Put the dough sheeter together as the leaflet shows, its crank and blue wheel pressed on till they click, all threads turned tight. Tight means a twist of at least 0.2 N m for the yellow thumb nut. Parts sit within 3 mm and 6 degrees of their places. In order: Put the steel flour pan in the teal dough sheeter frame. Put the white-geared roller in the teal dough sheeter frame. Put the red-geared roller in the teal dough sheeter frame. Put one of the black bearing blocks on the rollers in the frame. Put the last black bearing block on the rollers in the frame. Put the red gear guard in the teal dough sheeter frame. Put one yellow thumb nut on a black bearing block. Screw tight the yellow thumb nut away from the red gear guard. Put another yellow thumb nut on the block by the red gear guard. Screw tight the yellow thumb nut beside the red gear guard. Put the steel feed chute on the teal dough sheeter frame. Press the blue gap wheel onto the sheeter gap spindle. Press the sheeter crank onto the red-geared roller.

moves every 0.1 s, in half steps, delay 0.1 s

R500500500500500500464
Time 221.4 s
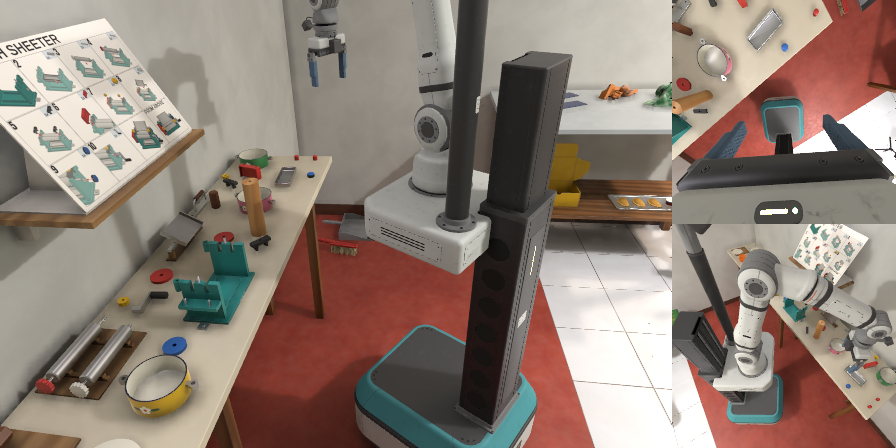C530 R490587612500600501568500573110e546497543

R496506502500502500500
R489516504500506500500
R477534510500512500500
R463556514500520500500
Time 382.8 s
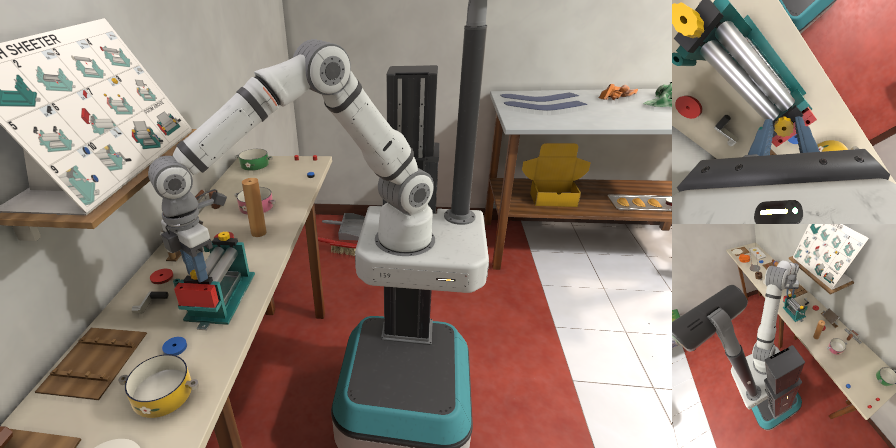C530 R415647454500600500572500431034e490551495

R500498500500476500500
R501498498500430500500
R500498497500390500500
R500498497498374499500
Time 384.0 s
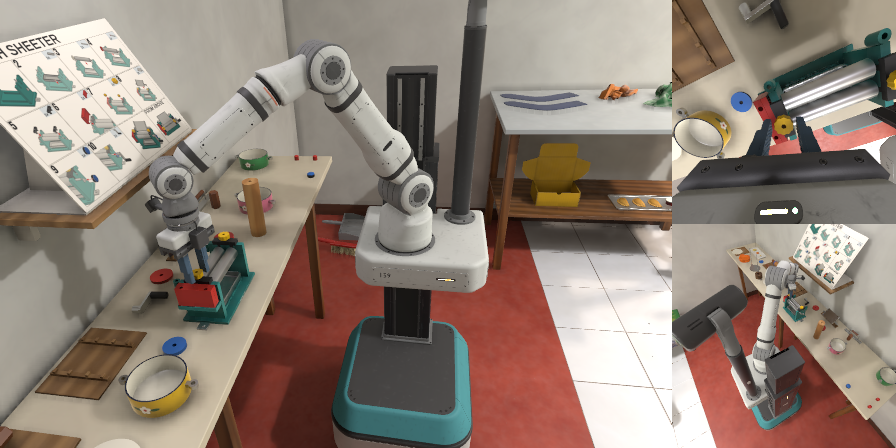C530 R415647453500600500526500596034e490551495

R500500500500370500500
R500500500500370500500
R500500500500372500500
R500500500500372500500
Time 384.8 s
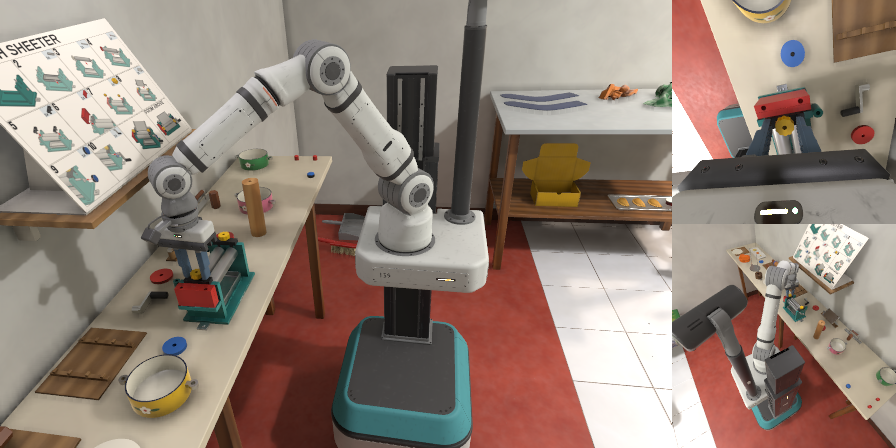C530 R415647453500600500401500517034e489551495

R500500500500370500500
R499500502498370499500
R500500500500394500500
R500500500500440500500
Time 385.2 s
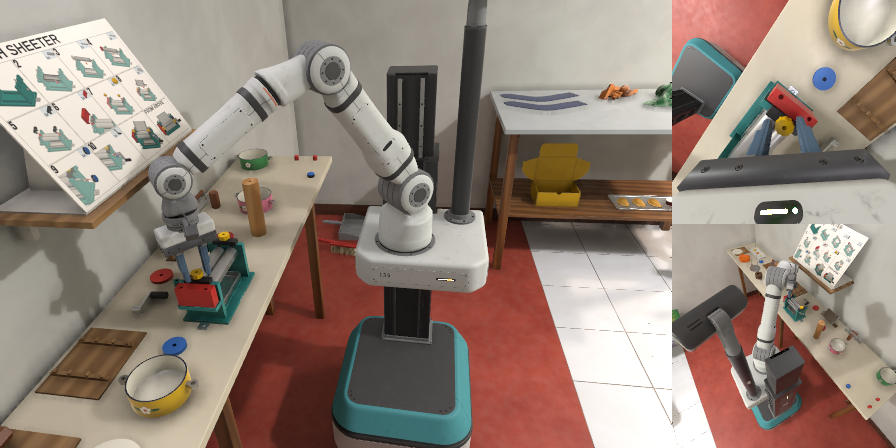C530 R415647453500600500432500427034e489551495

hold
R500500500
hold
hold
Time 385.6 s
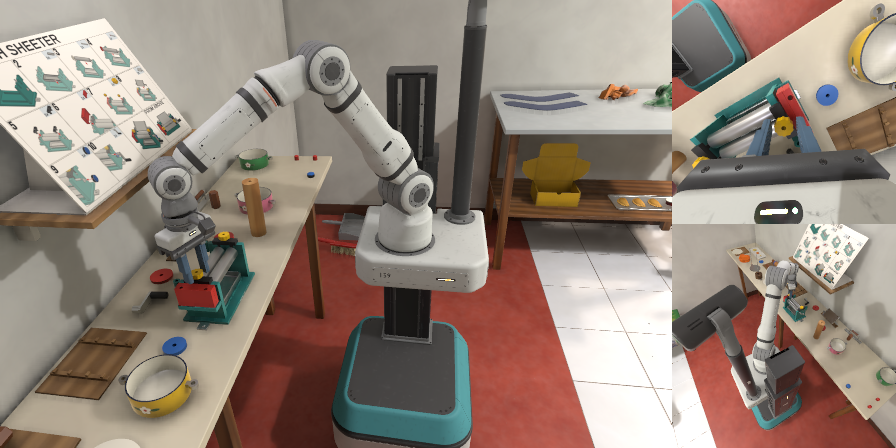C530 R415647453500600500445500417034e489551495

hold
R500500500500500500485
hold
hold
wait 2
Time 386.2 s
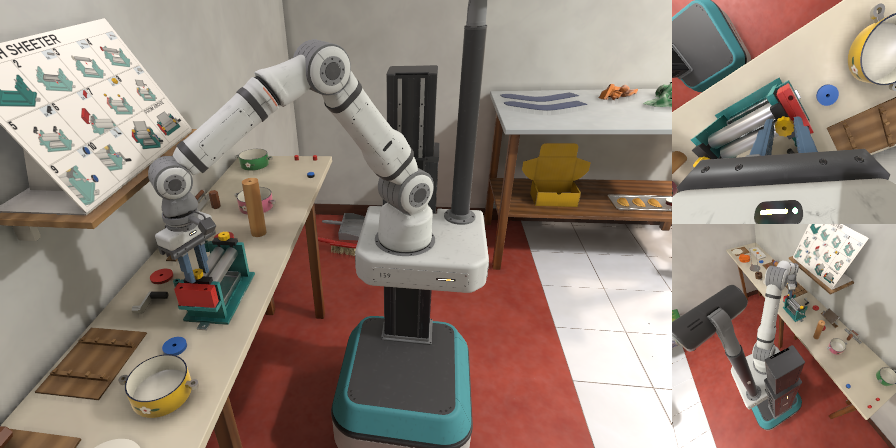C530 R415647453500600500444500417026e490551495

hold
R500500500500522500493
R500500500500568500504
R500500500500608500500
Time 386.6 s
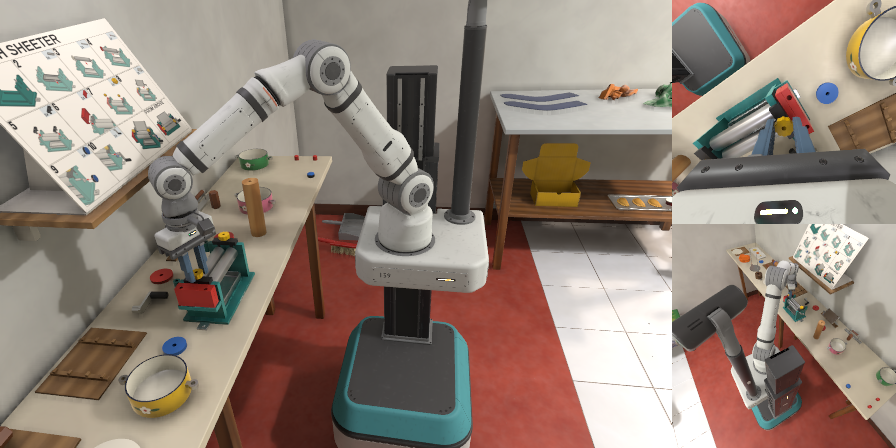C530 R415647453500600500430500429025e489551495

R502500501500626500500
R502500501500630500500
R502500501500630500500
R502498501501630498500
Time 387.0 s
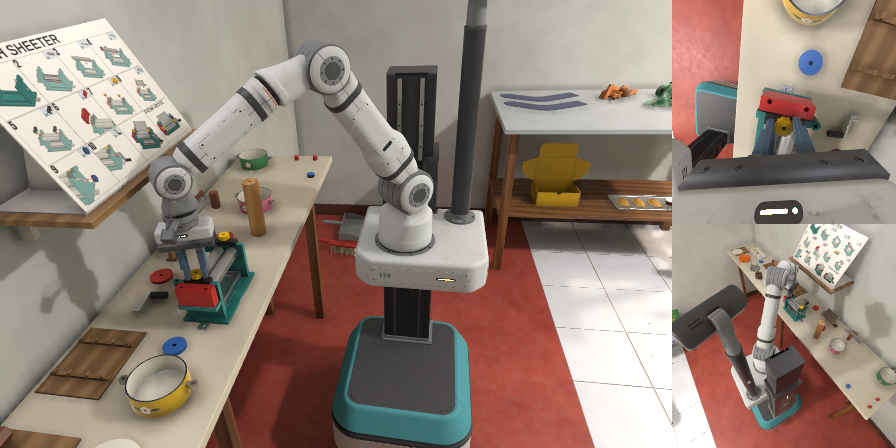C530 R415647453500600500400500508025e490551495

R502498501501628498500
R503498503501628498500
R503498503501630498500
R504498501501630498500
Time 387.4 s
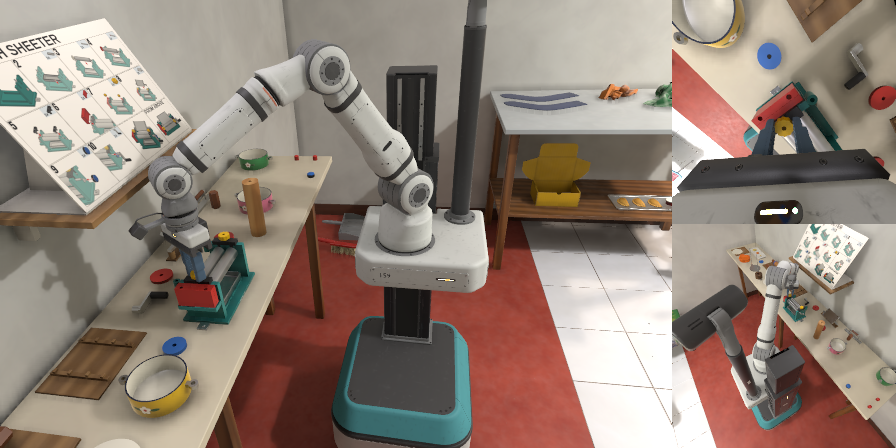C530 R415647453500600500443500582025e490551495

R504498501501630498500
R504498501501628498500
R506498499501628498500
R506498499501628498500
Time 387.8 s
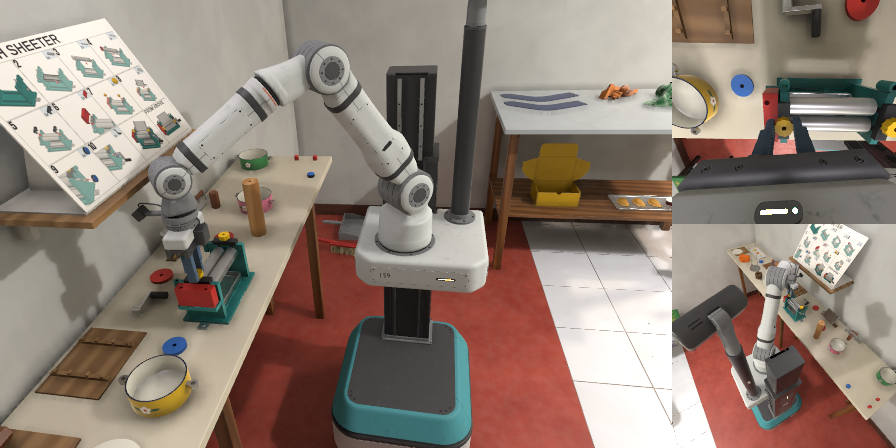C530 R415647453500600500517500599025e490551495

R504498498501630498500
R504498498501630498500
R504498498500630500500
R504498498500628500500
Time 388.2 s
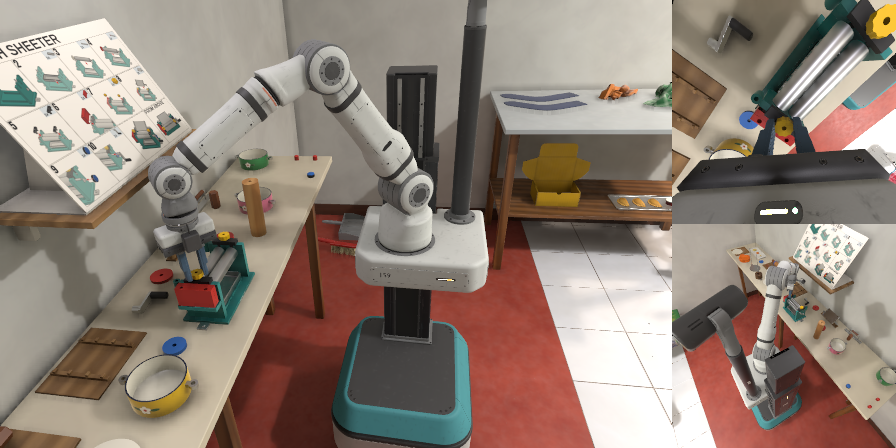C530 R415647454500600500587500549025e489551495

R503498497500628500500
R503498497501628498500
R503498497501630498500
R503498497500608500500
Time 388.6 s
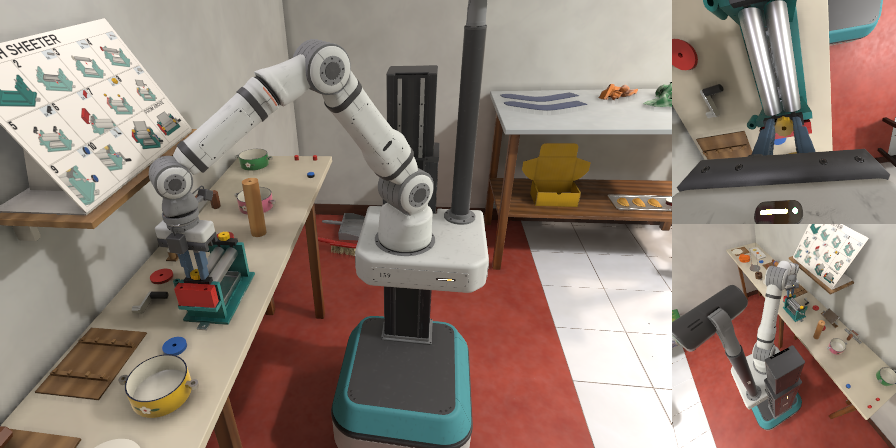C530 R415647454500600500593500463025e490551495

R501498498500560500500
R501498498500520500500
hold
hold
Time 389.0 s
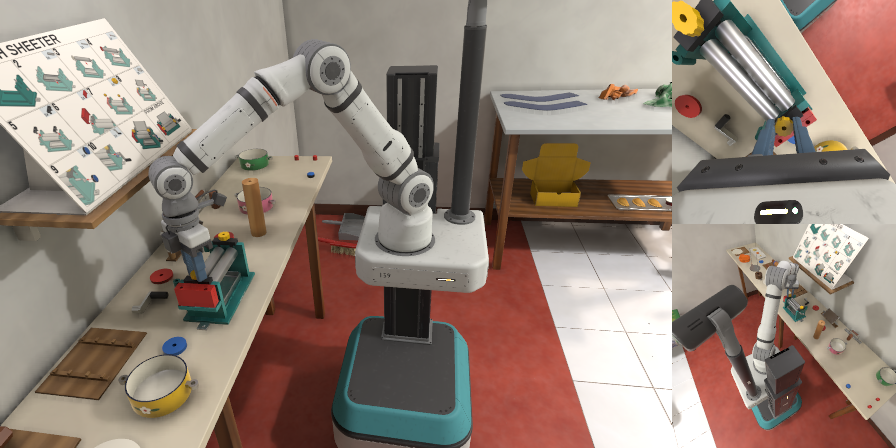C530 R415647454500600500572500431025e490551495

R501498498500498500510
hold
hold
R500498500500500500500
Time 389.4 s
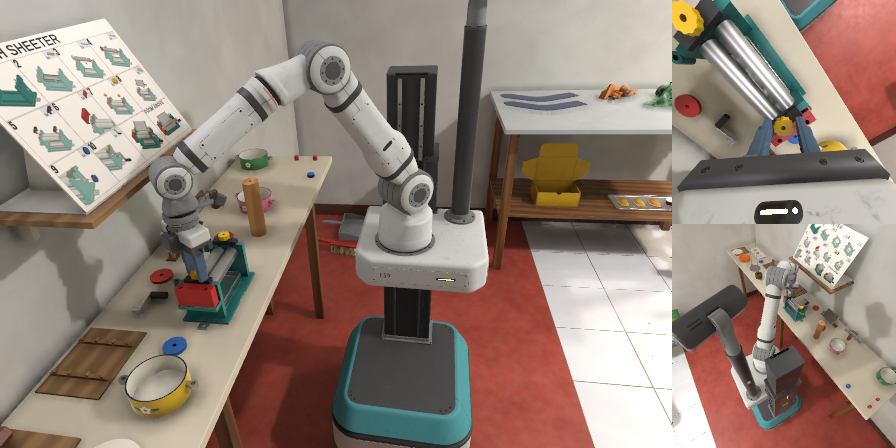C530 R415647453500600500573500432035e490550495

R500500500500496500500
R500500500500456500500
R500500500500408500500
R500500500500380500500
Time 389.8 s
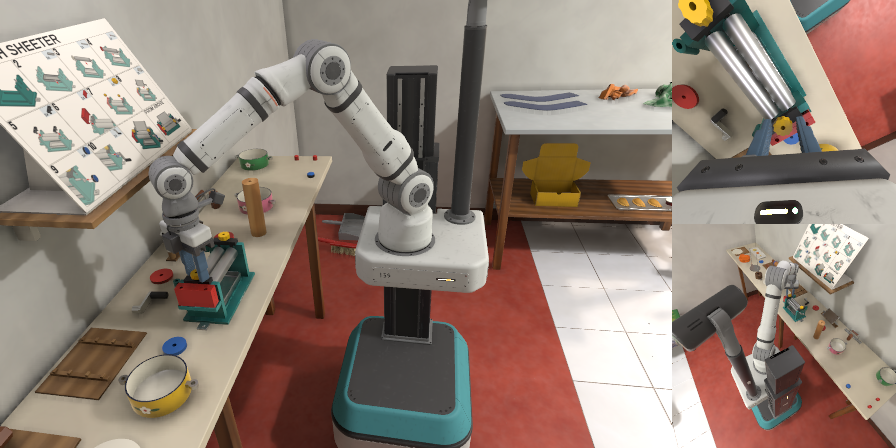C530 R415647453500600500589500455035e490551495

R500500500498374499500
R500500500498372499500
R499500502498370499500
R500500500500370500500
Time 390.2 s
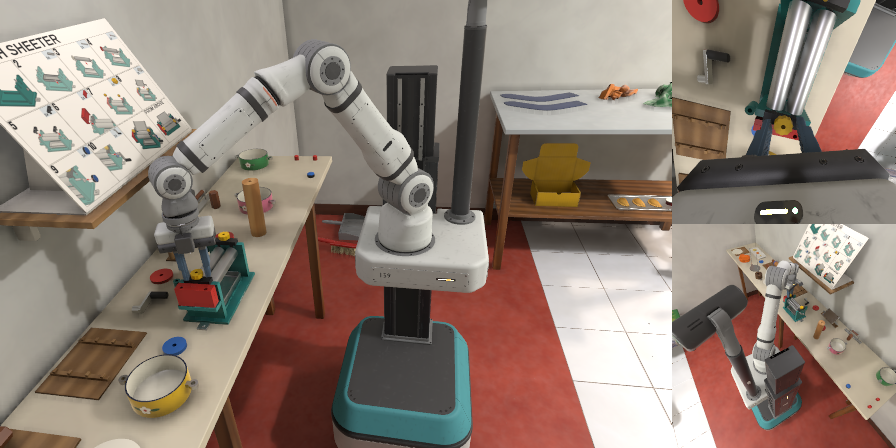C530 R415647453500600500595500530035e490551495

R500500500500372500500
R500500500500372500500
R500500500498372499500
R500498500498372499500
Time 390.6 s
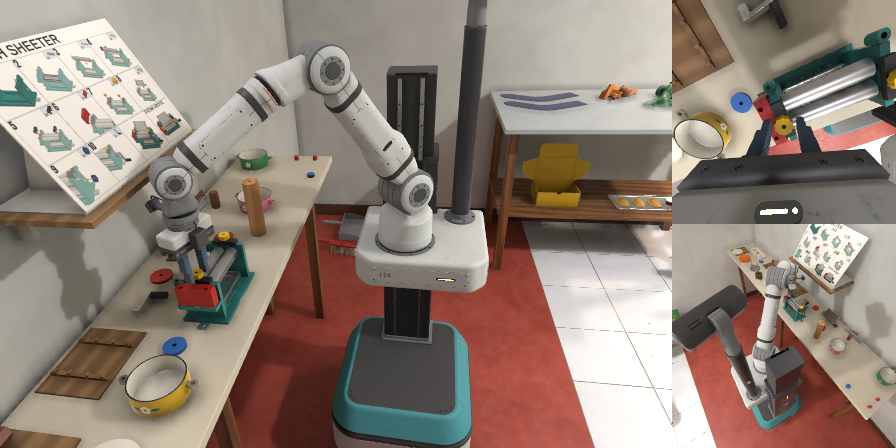C530 R415647453500600500527500596035e490551495

R500500500498372499500
R500500500500372500500
R500500500500372500500
R500500500499372502500
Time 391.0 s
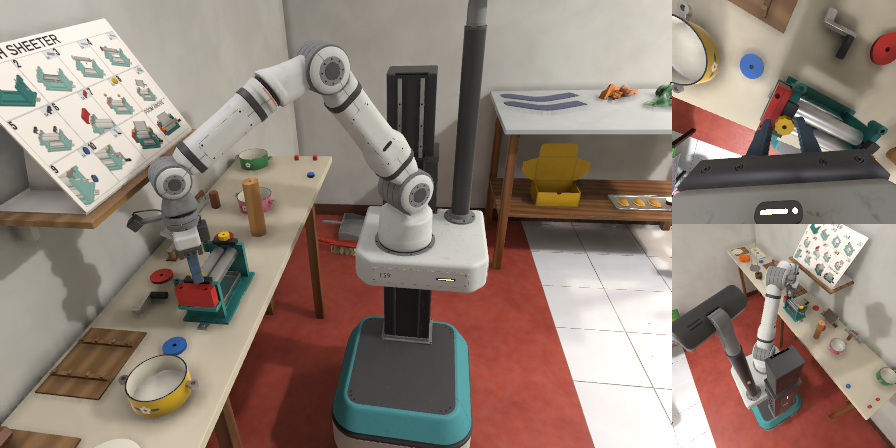C530 R415647453500600500443500582035e489551495

R502500501498370499500
R502500501498370499500
R500500500500372500500
R500500500499372502500
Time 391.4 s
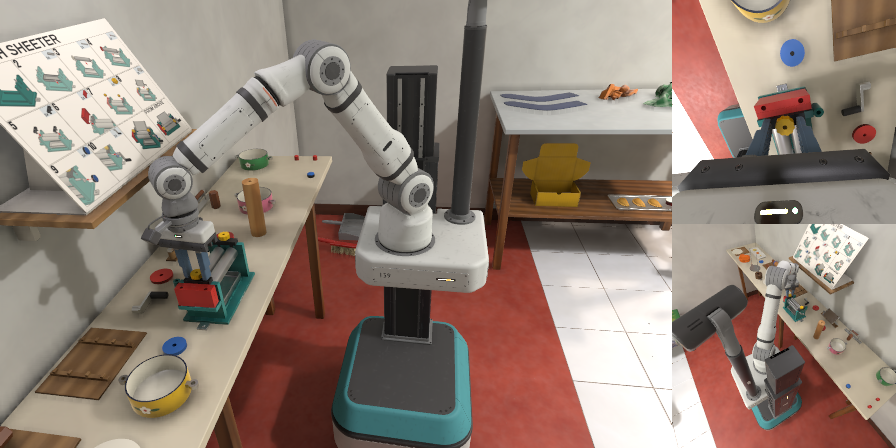C530 R415647453500600500402500518035e489551495

R500498500500372500500
R500500500500372500500
R500500500500378500500
R500500500498416499500
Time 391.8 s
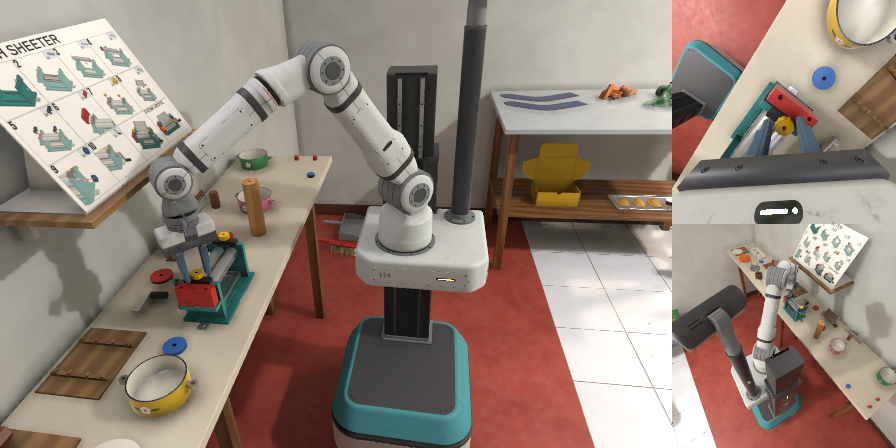C530 R415648453500600500423500436035e490551495

R500498500498462499500
R500500500500492500500
hold
R500500500
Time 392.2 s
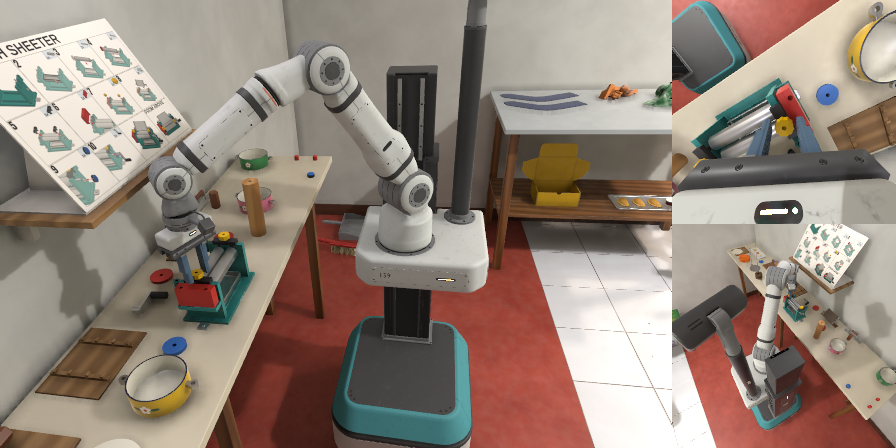C530 R415647453500600500443500418035e490551495

R499500502500500500484
hold
hold
hold
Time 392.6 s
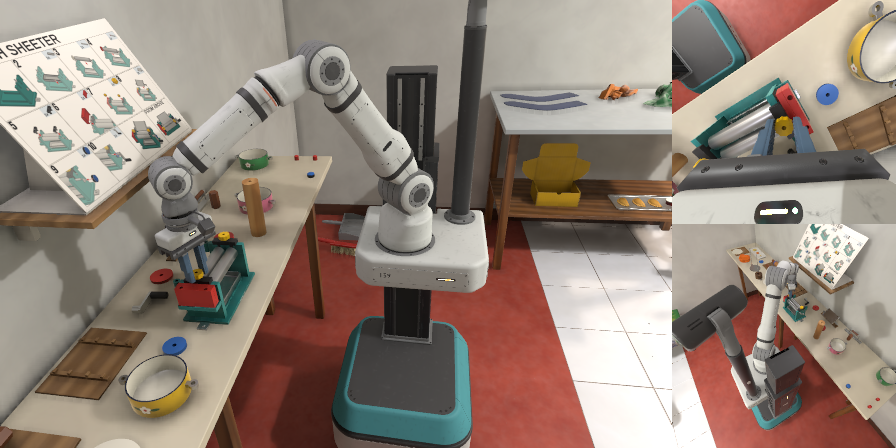C530 R415647453500600500443500418025e490551495

R500500500500522500500
R500500500500570500493
R500500500500610500504
R502500501500626500500
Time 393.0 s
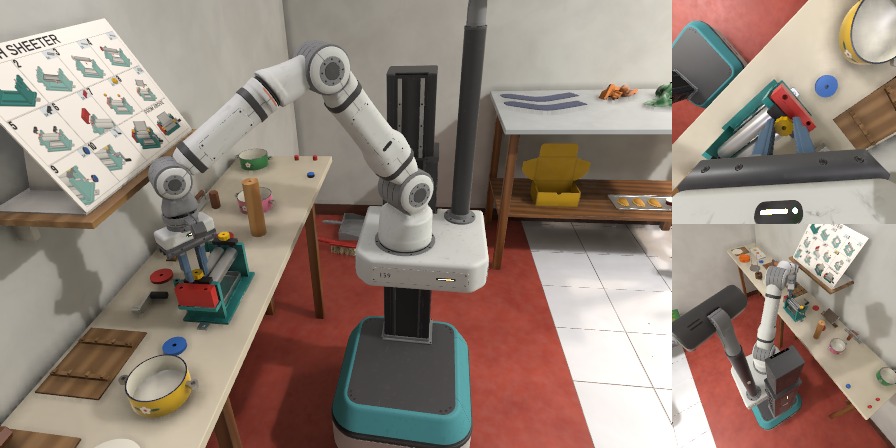C530 R415647453500600500421500438025e489551495

R502500501500628500500
R502500501500628500500
R502500501503628500500
R502498501501628498500
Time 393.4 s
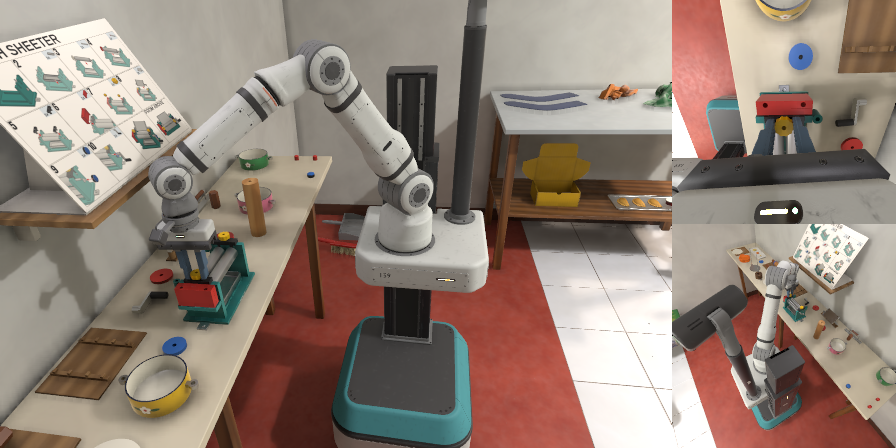C530 R415648453500600500405500531025e489551495

R503498500501628498500
R503498500500630500500
R503498500500630500500
R503498500501628498500
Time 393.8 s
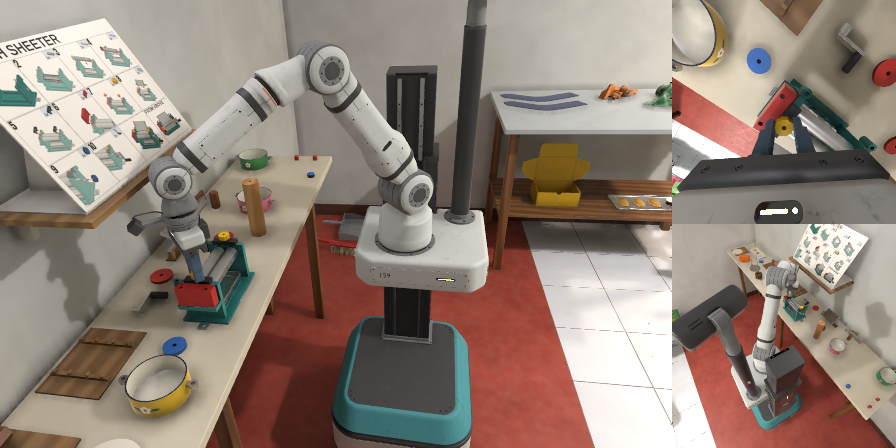C530 R415648453500600500454500589025e489551495

R503498500501628498500
R503498500501628498500
R503498500503630500500
R503498500503628500500
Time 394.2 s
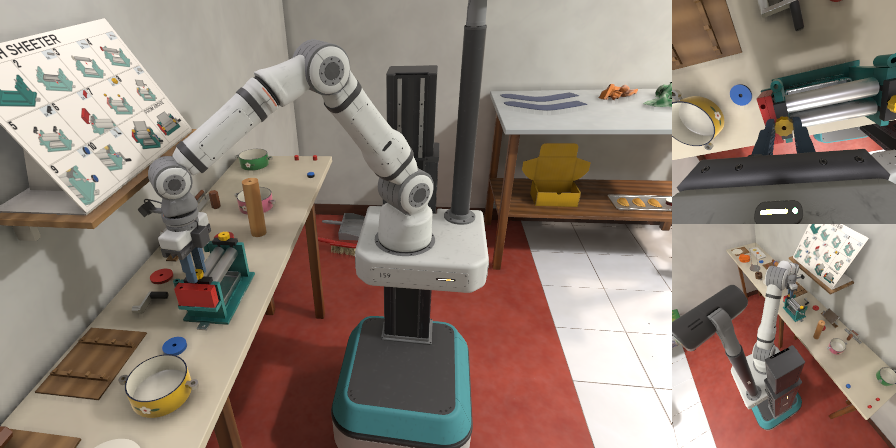C530 R415648453500600500539500592025e489551495

R504498498500628500500
R504498498500628500500
R504498498500630500500
R503498497500630500500
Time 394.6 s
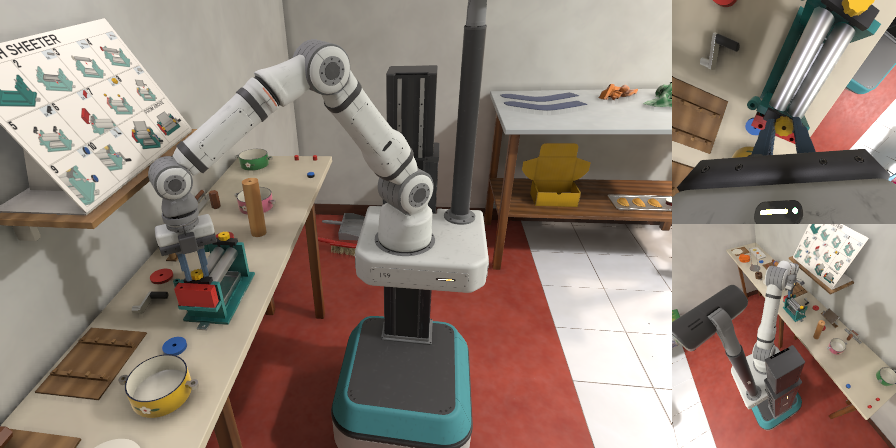C530 R415648453500600500596500528025e490551495

R501498498500628500500
R501498498500628500500
R501498498500606500500
R501498498500560500500
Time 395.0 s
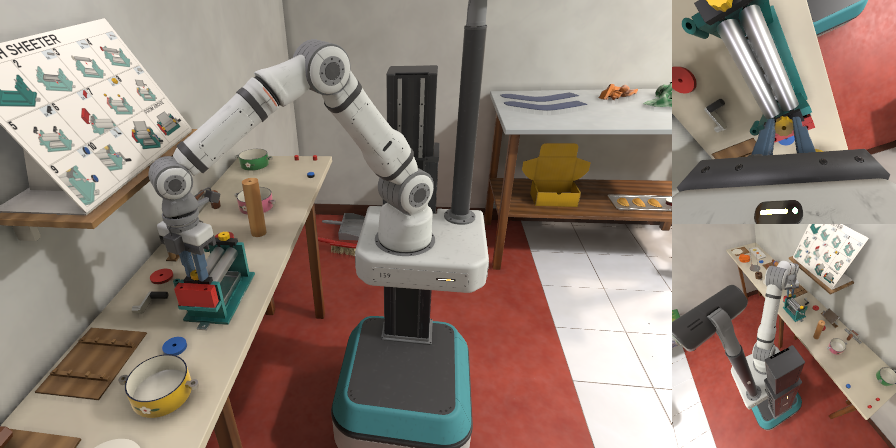C530 R415648453500600500578500438025e490551495

R501498498500520500500
hold
hold
R501498498500500500510
R501498498500500500509
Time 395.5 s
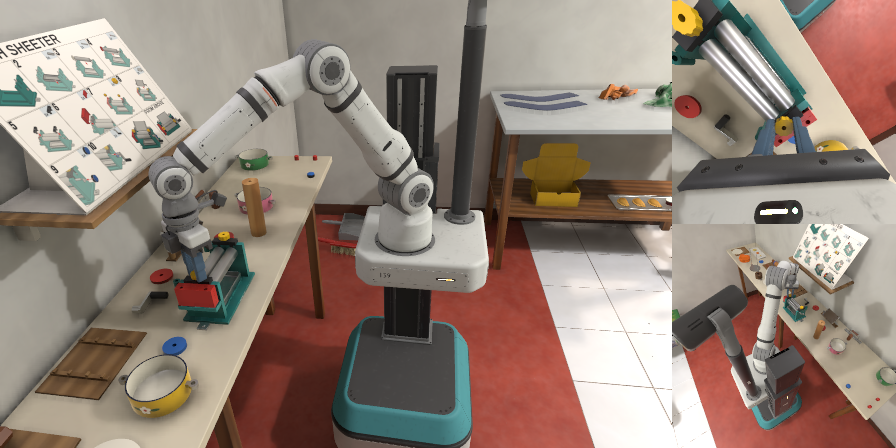C530 R415648453500600500572500431025e490551495

hold
hold
R500500500500494500500
R500500500500456500500
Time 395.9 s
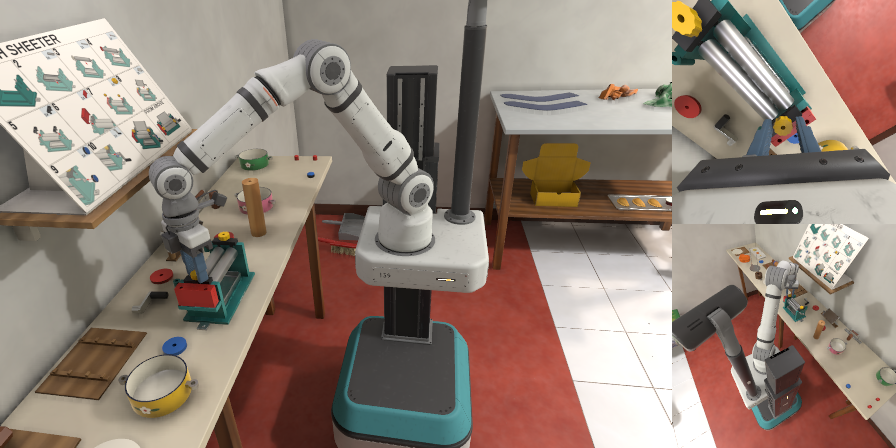C530 R415647453500600500572500431034e490551495

R500500500500410500500
R500500500500380500500
R500500500500374500500
R500500500498372499500
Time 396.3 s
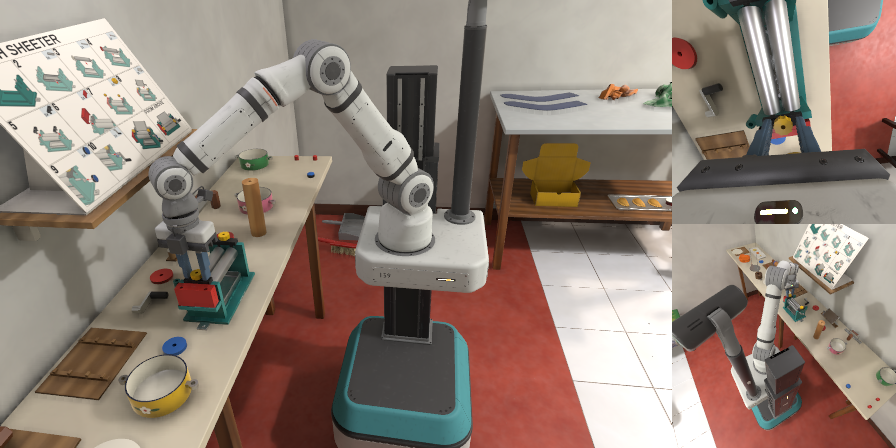C530 R415647453500600500599500485034e490551495

R500498500498372499500
R499498502500372500500
R502500501500374500500
R502500501500374500500
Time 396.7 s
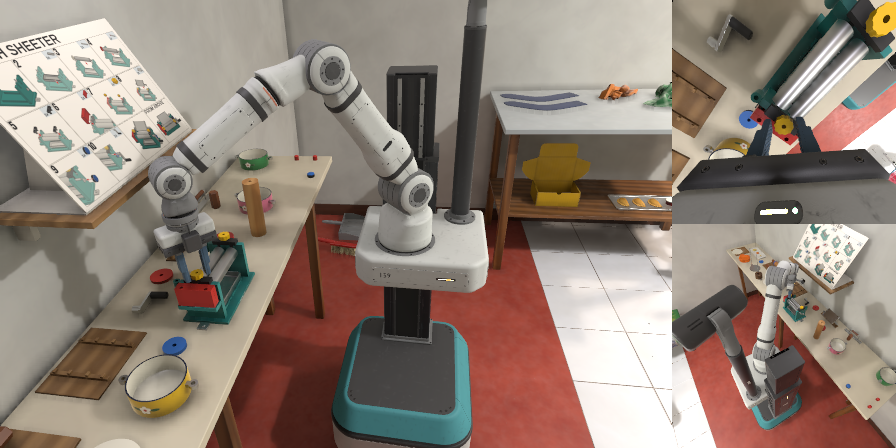C530 R415647453500600500567500574034e490551495

R500500500498372499500
R500500500498372499500
R500500500498372499500
R500500500500374500500
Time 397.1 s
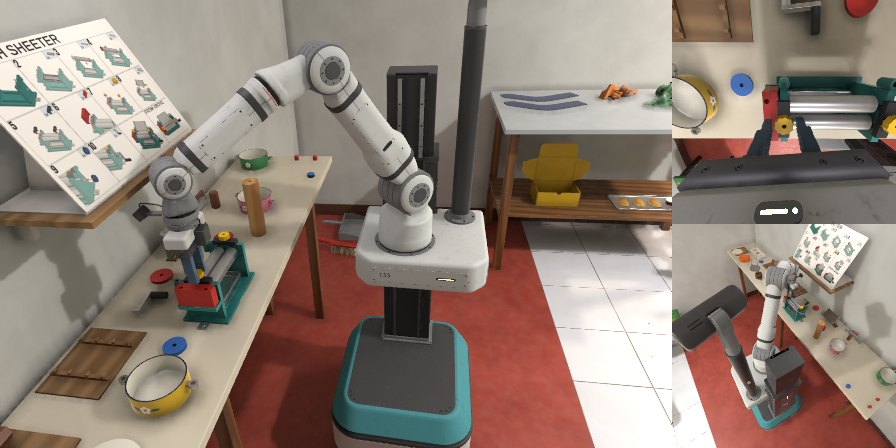C530 R415647453500600500497500600034e489551495

R500500500499374502500
R500500500500372500500
R500500500500372500500
R500500500500372500500
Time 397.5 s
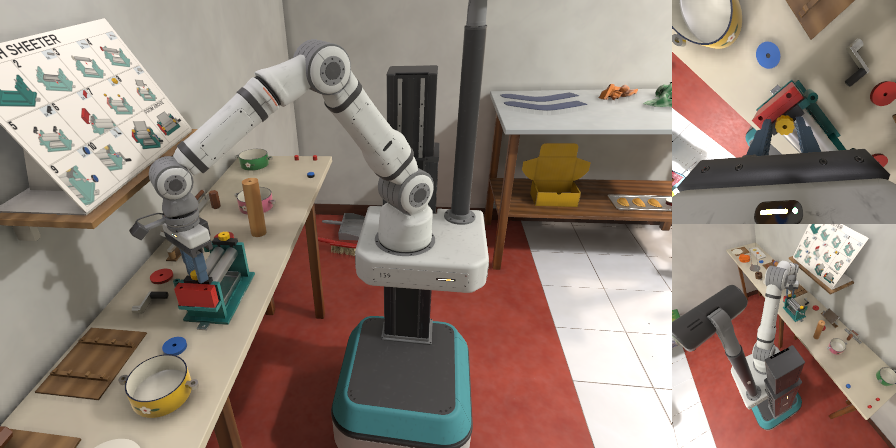C530 R415647453500600500421500562034e490551495

R500500500498374499500
R500498500498374499500
R500500500500372500500
R500500500499372502500
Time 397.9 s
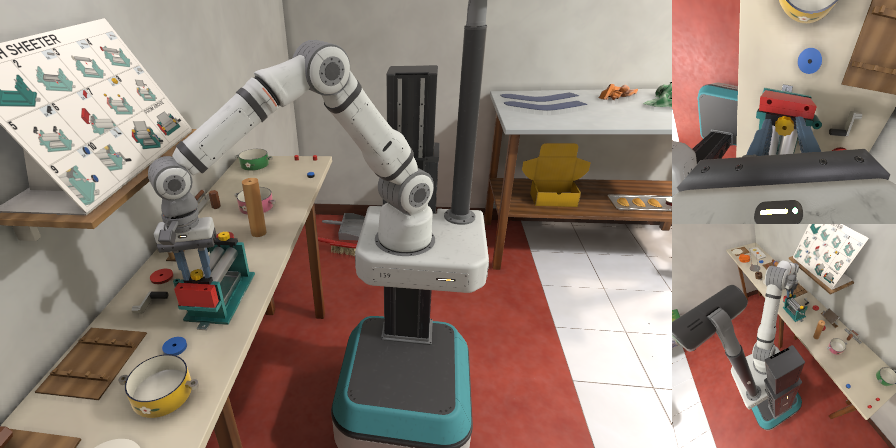C530 R415647453500600500402500479034e489551495

R500500500499378502500
R499500502500418500500
R500500500500462500500
hold
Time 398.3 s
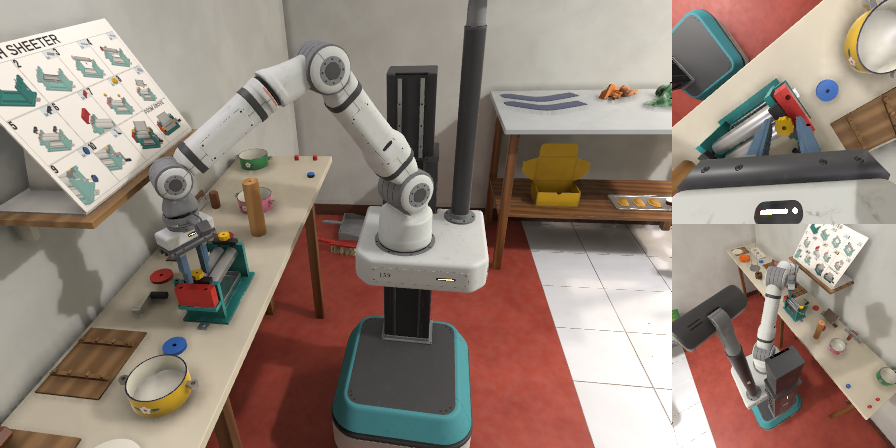C530 R415648453500600500439500421034e489551495

hold
R502500501500502500479
hold
hold
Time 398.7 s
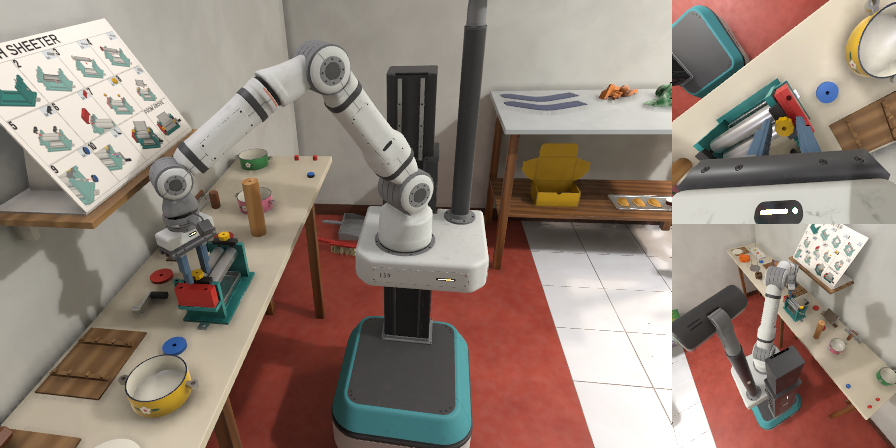C530 R415648453500600500439500421031e490551495

hold
hold
hold
R499498502500504500500
R499498502500544500500
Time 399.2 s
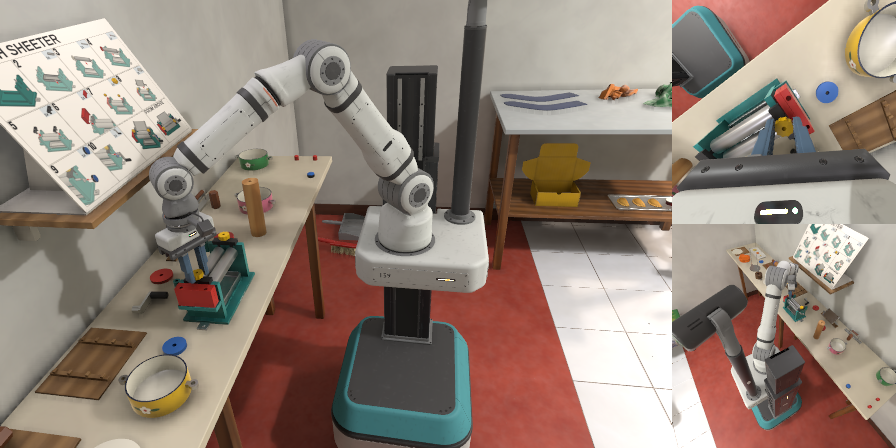C530 R415648453500600500439500421025e490551495

R499498502500592500500
R499498502501622498500
R500498503501630498500
R500498503501632498500
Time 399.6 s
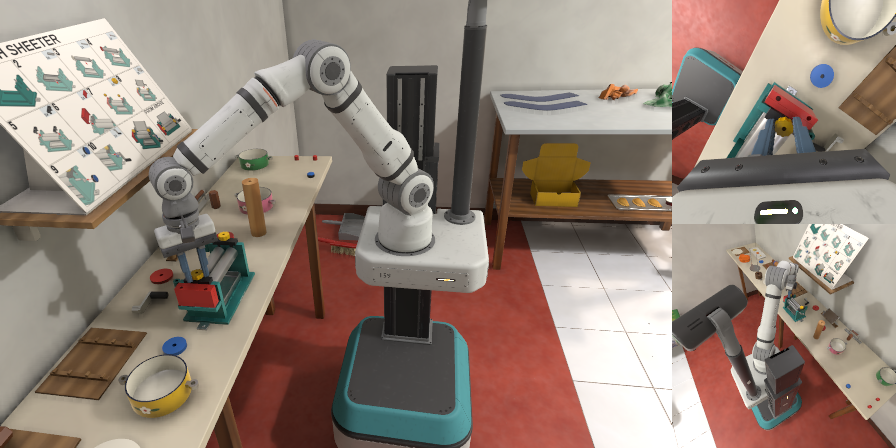C530 R415648453500600500408500461025e490551495

R502498501501632498500
R503498503501632498500
R503498503501630498500
R503498503501630498500
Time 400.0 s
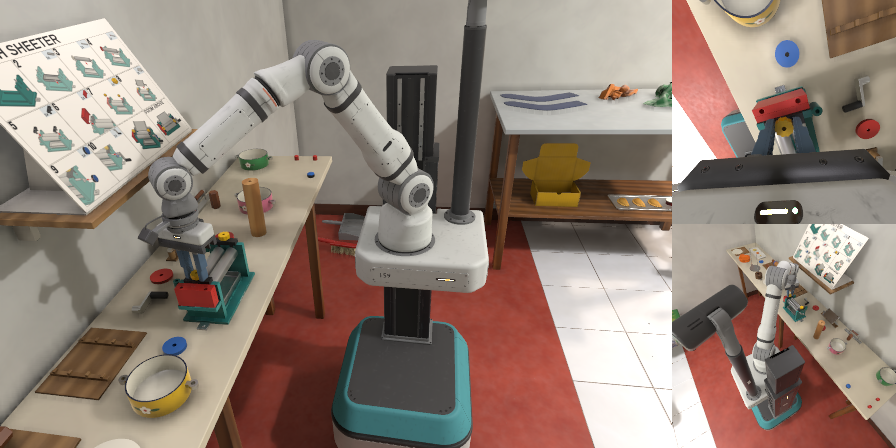C530 R415648453499600500412500547025e490551495

R504498501501632498500
R504498501501632498500
R504498501501632498500
R506498499501630498500
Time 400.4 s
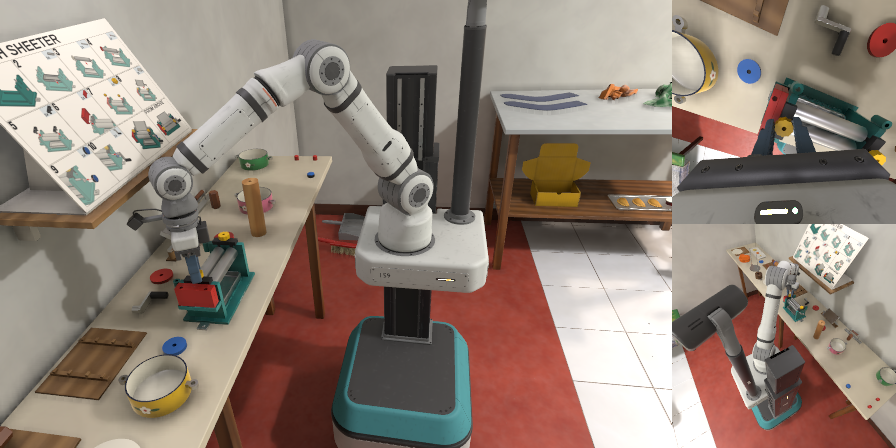C530 R414648453499600500481500598025e490551495

R506498499501630498500
R506498499501632498500
R504498498501630498500
R504498498500608497500
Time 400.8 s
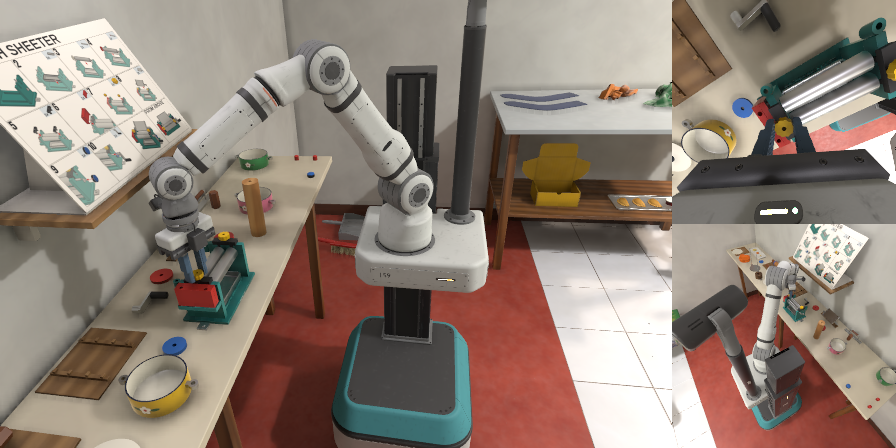C530 R414648454499600500565501576025e490551495

R504498498500582497500
R503498497500566497500
R503498497501560498500
R503498497500542500500
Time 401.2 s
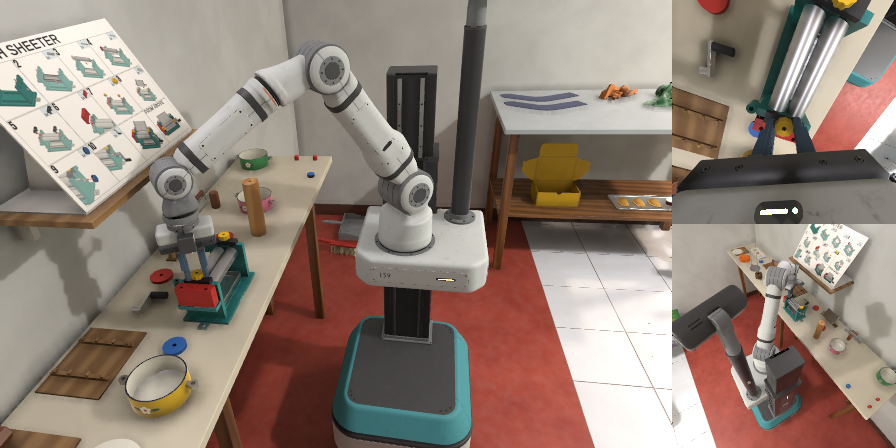C530 R415648454500600500597500525025e489551495

R501498498500520500500
hold
hold
R502498501500518500500
